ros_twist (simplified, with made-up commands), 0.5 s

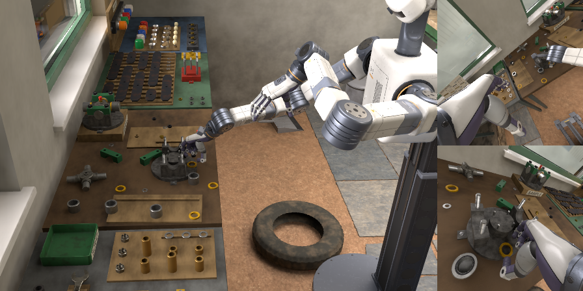R 734 -169 40, 14 16 -98, 76 -65 0, 29, tips 16 16 107, 16 77 108, 6 43 74, -10 40 66, -21 39 59. L 476 73 367, 0 0 -100, -100 0 0, 96, tips 15 12 123, 21 -106 124, 4 -106 125, -13 -107 122, -28 -104 102. Base. Camera 720 1419 1085, -5 -85 -52, -100 5 1

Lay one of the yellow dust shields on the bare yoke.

right_twist: {linear: {x: 0.003, y: 0.001, z: -0.039}, angular: {x: -0.02, y: 0.00, z: 0.02}}
right_gripper: {position: 0.029}
right_thumb: {thumb_x: 0.000, thumb_y: 0.000, thumb_z: 0.000}
right_index: {index_x: 0.000, index_y: 0.000, index_z: 0.000}
right_middle: {middle_x: 0.000, middle_y: 0.000, middle_z: 0.000}
right_ring: {ring_x: 0.000, ring_y: 0.000, ring_z: 0.000}
right_little: {little_x: 0.000, little_y: 0.000, little_z: 0.000}
left_twist: {linear: {x: 0.000, y: 0.000, z: 0.000}, angular: {x: 0.00, y: 0.00, z: 0.00}}
left_gripper: {position: 0.096}
left_thumb: {thumb_x: 0.000, thumb_y: 0.000, thumb_z: 0.000}
left_index: {index_x: 0.000, index_y: 0.000, index_z: 0.000}
left_middle: {middle_x: 0.000, middle_y: 0.000, middle_z: 0.000}
left_ring: {ring_x: 0.000, ring_y: 0.000, ring_z: 0.000}
left_little: {little_x: 0.000, little_y: 0.000, little_z: 0.000}
cmd_vel: {linear: {x: 0.000, y: 0.000}, angular: {z: 0.000}}
